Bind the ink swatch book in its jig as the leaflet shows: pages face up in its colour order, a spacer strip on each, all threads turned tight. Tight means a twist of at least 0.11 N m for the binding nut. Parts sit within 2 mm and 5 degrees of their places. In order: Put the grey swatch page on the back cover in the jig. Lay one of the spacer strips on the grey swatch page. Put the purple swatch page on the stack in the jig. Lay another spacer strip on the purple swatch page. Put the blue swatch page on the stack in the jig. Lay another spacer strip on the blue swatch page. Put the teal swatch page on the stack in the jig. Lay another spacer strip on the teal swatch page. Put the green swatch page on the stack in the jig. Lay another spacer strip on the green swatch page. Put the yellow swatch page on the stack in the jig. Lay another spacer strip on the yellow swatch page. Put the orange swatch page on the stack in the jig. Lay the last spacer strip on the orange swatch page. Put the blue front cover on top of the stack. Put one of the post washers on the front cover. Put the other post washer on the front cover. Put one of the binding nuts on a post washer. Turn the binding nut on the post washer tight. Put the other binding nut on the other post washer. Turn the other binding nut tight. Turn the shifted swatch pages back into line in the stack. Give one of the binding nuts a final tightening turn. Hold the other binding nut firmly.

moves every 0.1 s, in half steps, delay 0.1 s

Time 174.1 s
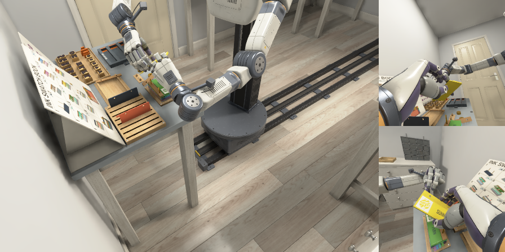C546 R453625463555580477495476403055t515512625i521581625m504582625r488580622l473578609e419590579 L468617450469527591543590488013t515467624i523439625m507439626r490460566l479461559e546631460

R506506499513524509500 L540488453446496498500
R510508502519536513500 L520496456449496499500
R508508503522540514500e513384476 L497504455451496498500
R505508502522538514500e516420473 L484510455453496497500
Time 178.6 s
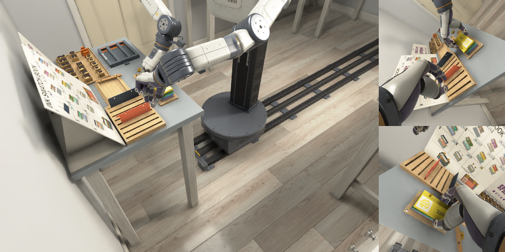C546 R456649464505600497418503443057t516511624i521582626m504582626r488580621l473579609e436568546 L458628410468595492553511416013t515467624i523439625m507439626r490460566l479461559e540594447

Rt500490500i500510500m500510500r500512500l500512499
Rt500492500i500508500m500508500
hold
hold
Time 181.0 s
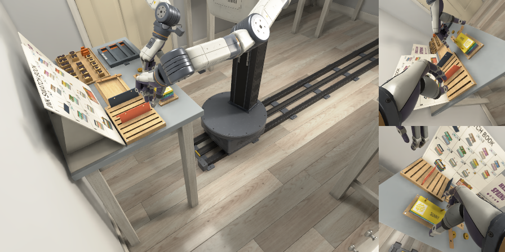C546 R456638464505600497418503442072t515488623i515606624m506543575r490540570l478539563e435562549 L458628410468595492553511416013t515467624i523439625m507439626r490460566l479461559e540594447

R482500508500488500500t501512502i500484501l501500497
R452502524501466502500i500483500e465496558
R424502537499450503500t500513500i500486495e451498586
R418502542499444503500t500509496i501487482e450506597
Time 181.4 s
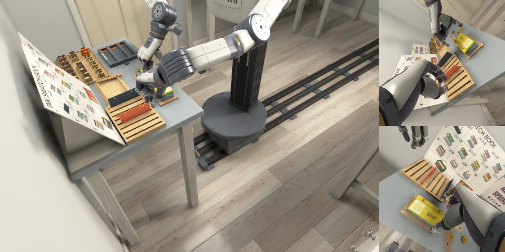C546 R450639466505600498428502431053t516498625i515590624m506543574r490540566l479539559e429562558 L458628410468595492553511416013t515467624i523439625m507439626r490460566l479461559e540594447

R418502542499442503500t500510490i501489484e458506596
R419504539499442503500t501512483i501490490
R420502536499444503500t501510486i501490498
R423504537501446502500t500511491i500495500
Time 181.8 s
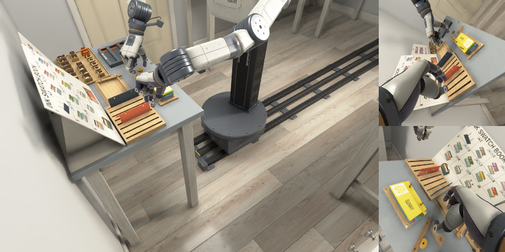C546 R433639474504600499461501408031t517513612i517575608m506543574r490540566l479539559e422564576 L458628410468595492553511416013t515467624i523439625m507439626r490460566l479461559e540594447

R424502537499448503500t500510497i500495500
R426500536499448503500t500505499i500497500
R428502535499448503500e486562542
R426504536499446503500t501500500i500498500e490566526
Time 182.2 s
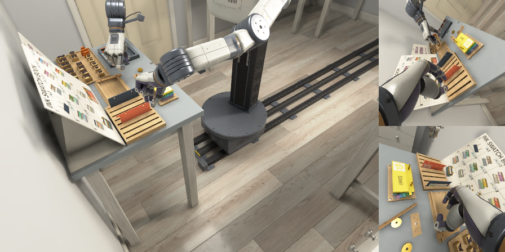C546 R417640482502600500496500400018t517523606i517568608m506543574r490540566l479539559e418573586 L458628410468595492553511416013t515467624i523439625m507439626r490460566l479461559e540594447

R422508540499444503500t500503500
R425518538499446503500t500503500
R435532532499452503500t500500499i500498500
R462552517499470503500t500502499i501496498m500500498r500501498l500500498
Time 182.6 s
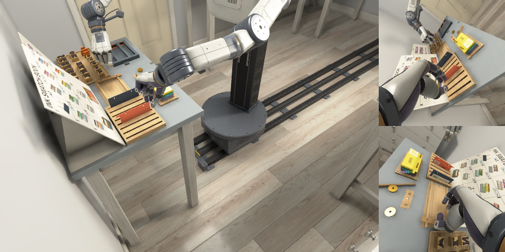C546 R402642489501600500533500406015t517525606i517567608m506543574r490540566l479539559e418584586 L458628410468595492553510416013t515467624i523439625m507439626r490460566l479461559e540594447

R484560507501486502500t500501500i500499499m500501500r500501500l500500501
R498544501t500503500i500498499m500500499r500501499l500500499
Rt500500501i499502501m500500501r500500501l500500501
hold
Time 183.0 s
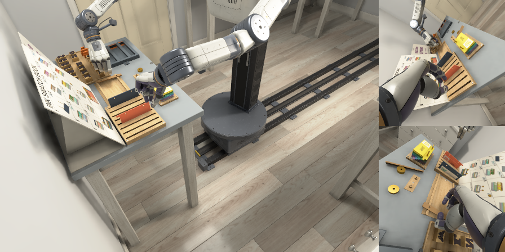C546 R398652491500600500542500409012t517527606i518565607m506543573r490541565l479539559e418590584 L458628410468595492553511416013t515467624i523439625m507439626r490460566l479461559e540594447

Ri500502501
R500502500
R500516500
R500532500e502510495
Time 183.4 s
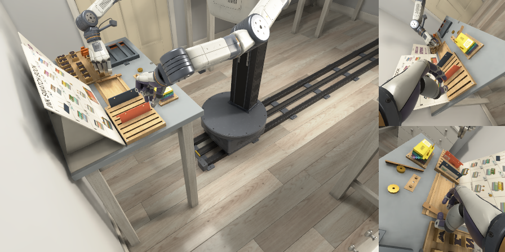C546 R398652491500600500542500409014t517527606i518567608m506543574r490540566l478539559e418590584 L458628410468595492553511416013t515467624i523439625m507439626r490460566l479461559e540594447

R500536500e503512492
R500530500e503512497
R500524500e502512495
R500518500
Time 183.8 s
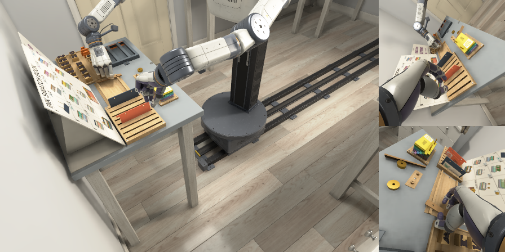C546 R398658491500600500542500409014t517527607i518567608m506543574r490540566l478539559e419593583 L458628410468595492553511416013t515467624i523439625m507439626r490460566l479461559e540594447

R500508500
hold
R500500500
hold
Rt500505500i500495500
hold
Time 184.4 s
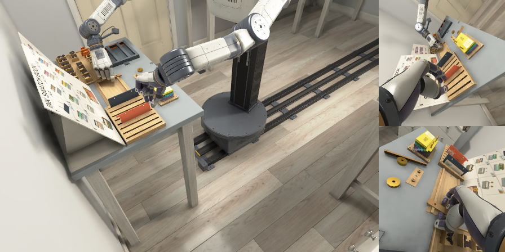C546 R398660491500600500542500409013t517527607i518567608m506543574r490540566l478539559e419593583 L458628410468595492553511416013t515467624i523439625m507439626r490460566l479461559e540593447

Rt501504500i501495500
Rt501502500i501495500
Ri501495500
Rt500502500i500495500
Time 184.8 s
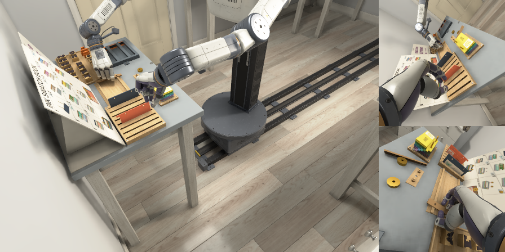C546 R398660491500600500542500409005t518532607i518560608m506543574r490540566l478539559e419593583 L458628410468595492553511416013t515467624i523439625m507439626r490460566l479461559e540593447

hold
Rt500502498i500497498
Rt500503497i501496496m500500498r500500497l501500498
Rt500505497i501494496m500500497
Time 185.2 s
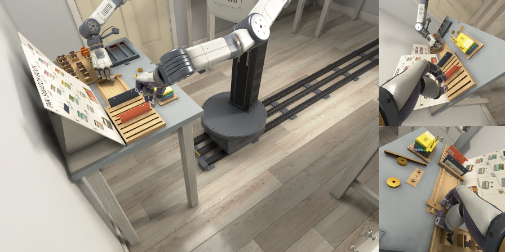C546 R398660491500600500542500409004t518532606i518559608m506543573r490540565l479539559e419593583 L458628410468595492553511416013t515467624i523439625m507439626r490460566l479461559e540593447

Rt500506498i501492497m500500497r500500497l501500497
Rt500506497m500500497r500500497
Rt501507497i502491496m500500497l500500498
R500500500t501508496i502491495m500500497r500500497l500500498
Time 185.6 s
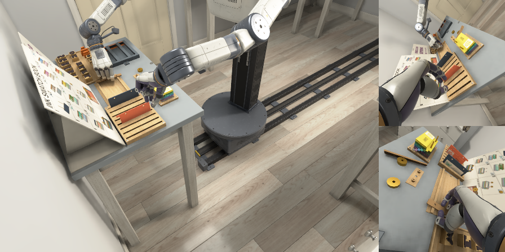C546 R398660491500600500542500409004t518532607i518559609m506543569r490540562l479539556e419593583 L458628410468595492553511416013t515467624i523439625m507439626r490460566l479461559e540593447

R500492500
R500480500m500500497r500501497l501501498
R500464500
R500450500m500500497r500501498l500501498
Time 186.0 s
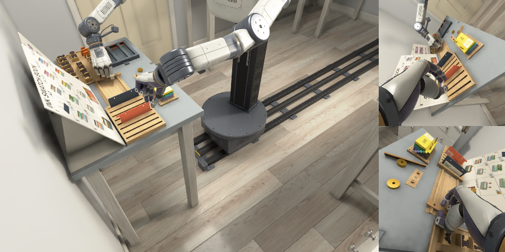C546 R398656491500600500542500409004t518532607i519558609m506543566r490541559l479540553e419591583 L458628410468595492553511416013t515467624i523439625m507439626r490460566l479461559e540593447

R504430498500502500500
R510416493499508498500e494454511
R532428479499524498500m500501499r499501499l500501499e495450518
R554450464499540498500e498448514
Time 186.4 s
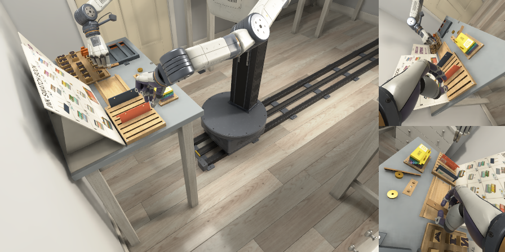C546 R401642489500600500535499406004t518532607i519558609m506544564r490541557l478541552e418583586 L458628410468595492553511416013t515467624i523439625m507439626r490460566l479461559e540593447

R572476456501552497500
R574488451499556498500m500501499r500501499
R575498453499554498500
R572500454498552496500
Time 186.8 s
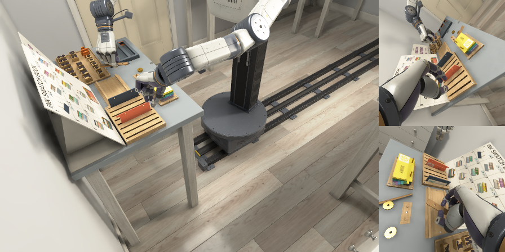C546 R416638480501600500499500400004t518532607i519558609m506545563r490542556l478542551e419573584 L458628410468595492553511416013t515467624i523439625m507439626r490460566l479461559e540594447

R572500456498554496500
R572500456498554496500e516474444
R573500454499554498500e520486434
R573500452499556498500
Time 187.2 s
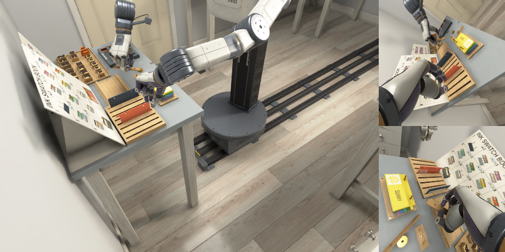C546 R429638472503600498468499405005t518532607i519558609m506545563r490543556l478542551e421567577 L458628410468595492553511416013t515467624i523439625m507439626r490460566l479461559e540594447

R576498450499558498500
R576498450499558498500 L500500500
R577502452499558498500
R575506453499556498500e560502400
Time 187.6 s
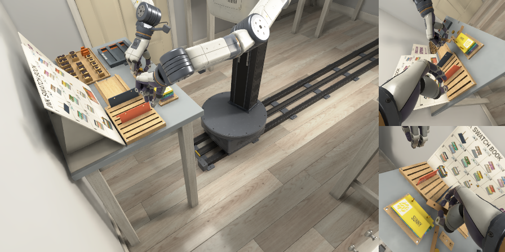C546 R446638461503600496430499429005t518532607i519558609m506545563r490543556l478542551e430566555 L458628410468595492553511416013t515467624i523439625m507439626r490460566l479461559e540594447

R557518465499542498500e550508422
R532534479499524498500e531516453
R510532493500510500500e512518479
hold
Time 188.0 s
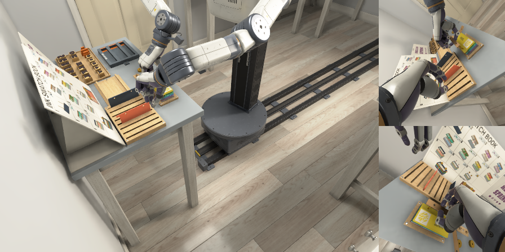C546 R454644456503600496417500445005t518532607i519558609m506545563r490543556l478542551e438569543 L458628410468595492553511416013t515467624i523439625m507439626r490460566l479461559e540594447

R500502500500500500500
hold
hold
R500502500
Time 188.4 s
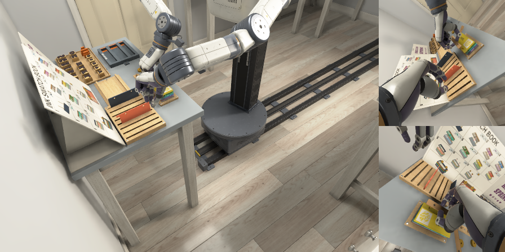C546 R454644456503600496416500445005t518532607i519558609m506545563r490543556l478542551e438569543 L458628410468595492553511416013t515467624i523439625m507439626r490460566l479461559e540594447

R500506500503502497500
R499510498
R499510498505502498500
R500512500
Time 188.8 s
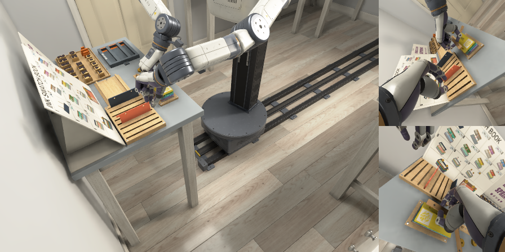C546 R454645456504600498416503446005t518532607i519558609m506545563r490543556l478542551e438570542 L458628410468595492553511416013t515467624i523439625m507439626r490460566l479461559e540594447

R500510500
R498508501
R498506501
R500506500
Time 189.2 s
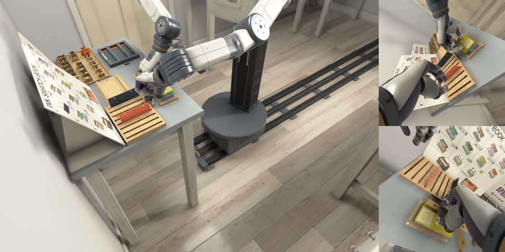C546 R454647456505600499416503446005t518532607i519558609m506545563r490543556l478542551e438571542 L458628410468595492553511416013t515467624i523439625m507439626r490460566l479461559e540594447

hold
hold
hold
R500506500
R500514500
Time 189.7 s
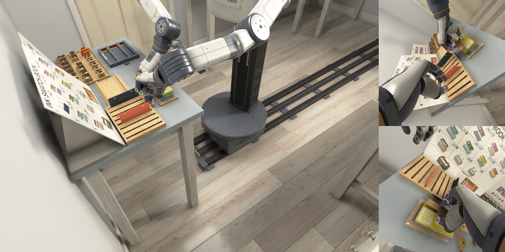C546 R454648456505600499416503446005t518532607i519558609m506545563r490543556l478542551e438572542 L458628410468595492553511416013t515467624i523439625m507439626r490460566l479461559e540594447

R500520500
R499518498
R500512500
hold
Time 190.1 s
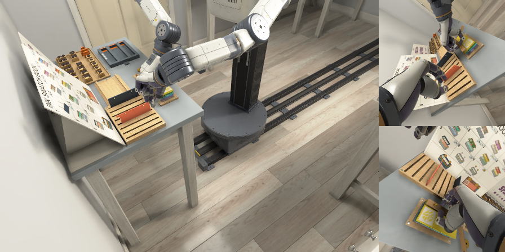C546 R454652456505600499416503446005t518532607i519558609m506545563r490543556l478542551e439574541 L458628410468595492553511416013t515467624i523439625m507439626r490460566l479461559e540594447

hold
hold
Rt500504498i501495498 Lt500499500i500501500
Rt500500499i500499500
Rt500498500i500502500
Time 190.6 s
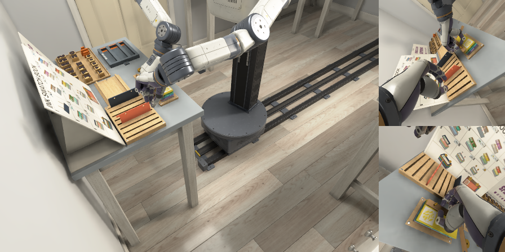C546 R454652456505600499416503446005t518532607i519558609m506545563r490543556l478542551e439574541 L458628410468595492553511416012t515467624i523440625m507439626r490460566l479461559e540594447

Rt500495500i499505499
Rt500492501i499510499m500499503r500499502l500499501
Rt500496500i499507500m500499506r500499504l500499504
Ri499504500l500499503
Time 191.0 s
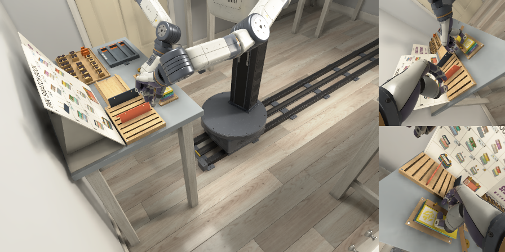C546 R454652456505600499416503446015t518525607i518567608m506544566r490542558l478541553e438574541 L458628410468595492553511416012t515466624i523440625m507439626r490460566l479461559e540594447

Rt499501499m500500506r500499506l501499505
Rm500500506 L488504521
Rr500499505l501499504 L467512559500498500500
R500484500499500498500t500501500r500500502l500500502 L453522585499498498500
